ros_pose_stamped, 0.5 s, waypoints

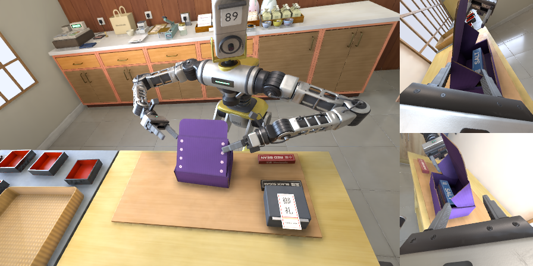R 452 -64 160, 22 94 -24, 78 -3 63, 74. L 386 169 137, 58 -76 -30, -70 -27 -67, 64. Base. Camera 825 436 700, -55 -49 -67, -56 82 -13
right_pose: {position: {x: 0.4515, y: -0.0636, z: 0.1596}, orientation: {x: -0.411, y: -0.671, z: -0.586, w: 0.192}}
right_gripper: {position: 0.0740}
left_pose: {position: {x: 0.3864, y: 0.1693, z: 0.1374}, orientation: {x: 0.534, y: -0.604, z: 0.589, w: 0.043}}
left_gripper: {position: 0.0642}
base: {forward: 0.0000, left: 0.0000, turn_left: 0.000}

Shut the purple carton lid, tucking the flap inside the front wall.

right_pose: {position: {x: 0.4711, y: -0.0492, z: 0.1888}, orientation: {x: -0.471, y: -0.657, z: -0.551, w: 0.207}}
right_gripper: {position: 0.0280}
left_pose: {position: {x: 0.3863, y: 0.1693, z: 0.1371}, orientation: {x: 0.534, y: -0.606, z: 0.588, w: 0.043}}
left_gripper: {position: 0.0621}
